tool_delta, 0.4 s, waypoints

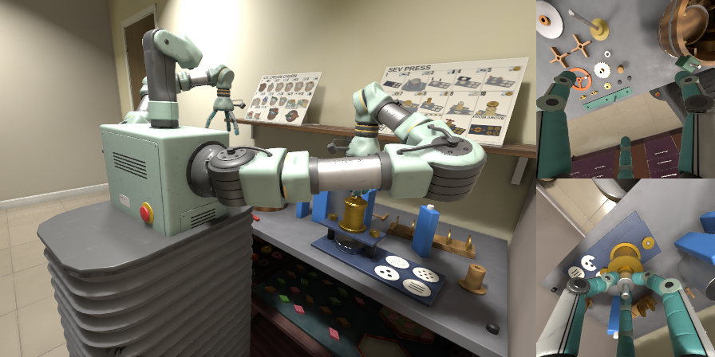R 262 215 655, 0 100 0, 39 -1 92, 20, tips 0 -18 147, 15 10 147, -15 9 146. L -201 118 1158, 0 100 0, 80 0 -60, 142, tips 0 82 147, 71 -41 147, -71 -41 147. Base. Camera 1213, 1 28 96, 100 -4 0

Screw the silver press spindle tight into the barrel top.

R499500499500500447507t500496500i504502500m496502500 L501500500 B500500500
